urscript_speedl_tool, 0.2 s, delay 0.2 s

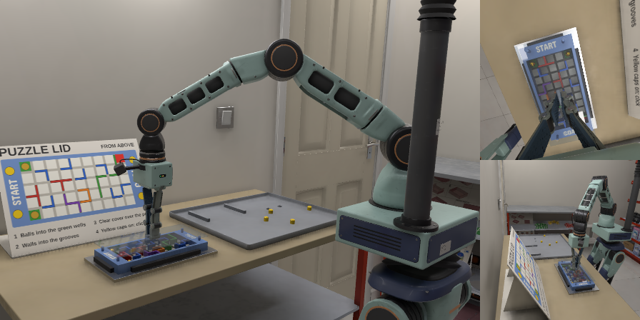R -212 385 1132, 0 100 1, -67 -1 75, 7. Base. Camera 459, 1 17 99, 100 -3 0

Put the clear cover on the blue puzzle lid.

speedl(in_tool([0.001, -0.005, 0.024, 0.00, 0.00, 0.00]), a=5)
rq_move(255)
set_base([0.000, 0.000, 0.00])
